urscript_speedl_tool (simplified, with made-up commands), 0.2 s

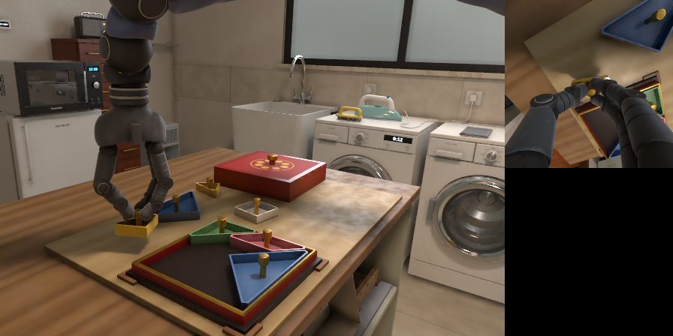R -195 260 632, 0 100 0, 89 0 45, 2, tips 0 -13 177, 15 11 178, -15 14 178. Camera 352, 1 28 96, 100 -3 0

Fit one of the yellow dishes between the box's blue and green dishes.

speedl(in_tool([-0.091, 0.127, -0.038, -0.01, -0.01, 1.09]), a=5)
rq_move(255)
set_thumb([0.000, 0.000, 0.000])
set_index([0.000, 0.000, 0.000])
set_middle([0.000, 0.000, 0.000])
